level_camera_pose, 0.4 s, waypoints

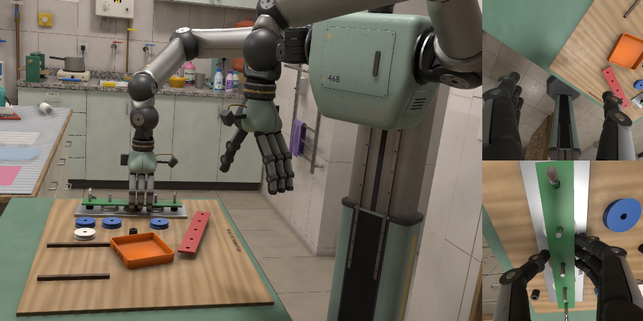R -238 480 1366, 0 100 0, 19 0 -98, 38, tips 0 -29 145, 23 27 147, 0 26 147, -23 28 147. L 44 264 956, 0 100 0, -71 0 71, 126, tips 0 76 145, 23 -74 147, 0 -74 147, -23 -74 147. Base. Camera 527, 2 24 97, 100 -9 0
R441620592500600500519500402038t500500500i500500500m500500500r500500500 L511566489500600500429500571126t500500500i500500500m500500500r500500500 B500500500

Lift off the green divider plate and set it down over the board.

R440619592500600500519500402021t500513496i500495498m500494498r500494498
